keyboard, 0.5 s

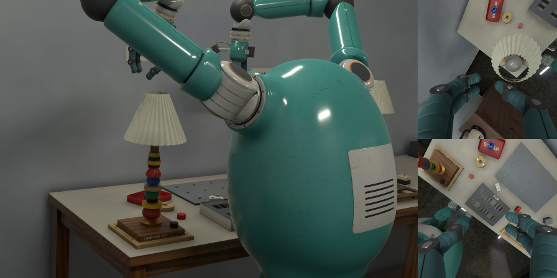R 94 209 1828, -1 100 1, 23 0 97, 59, tips 0 -39 146, 12 38 147, -12 38 147. L -161 148 1615, -31 94 14, 85 34 -40, 23, tips 0 21 145, 12 -19 147, -12 -20 147. Base. Camera 601, 1 19 98, 100 -7 0

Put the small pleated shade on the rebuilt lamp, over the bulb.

L> a84 r13 s73 z46 thumb 0 15 0 index 0 -15 0 middle 0 -14 0
